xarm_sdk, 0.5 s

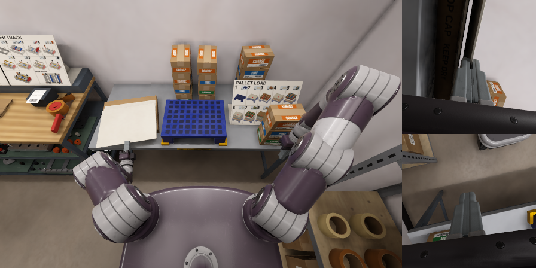R 333 -383 231, -16 12 -98, 3 99 11, 0. L 489 447 66, 98 19 0, 0 1 100, 2. Base. Head 0 58. Camera 11 0 942, 53 0 -85, 0 -100 0
right.set_servo_cartesian([332.7, -382.7, 231.4, 173.3, -9.6, 179.6])
right.set_gripper_position(0)
left.set_servo_cartesian([489.4, 446.8, 65.8, 90.3, 0.3, 101.0])
left.set_gripper_position(16)
base.move(0.0, 0.0, 0.0)
head.move(0.0, 58.1)

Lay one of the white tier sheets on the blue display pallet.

right.set_servo_cartesian([332.6, -382.9, 231.4, 173.3, -9.6, 179.6])
left.set_servo_cartesian([487.6, 445.7, 87.5, 89.9, 0.3, 100.8])
left.set_gripper_position(0)
base.move(-0.1, 0.1, 0.0)
head.move(-0.2, 58.0)
